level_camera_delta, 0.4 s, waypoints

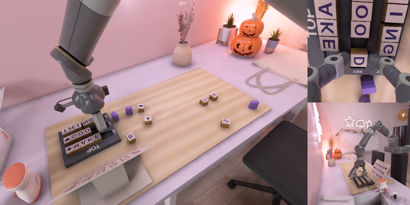R -231 460 410, -3 100 3, -52 -4 85, 25, tips 0 -25 176, 30 107 169, 0 23 178, -30 108 170. Base. Camera 510, -3 66 75, 100 5 0

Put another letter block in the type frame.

R500500500500500500508t500496500i500501500m500503500r500500500 B500500500
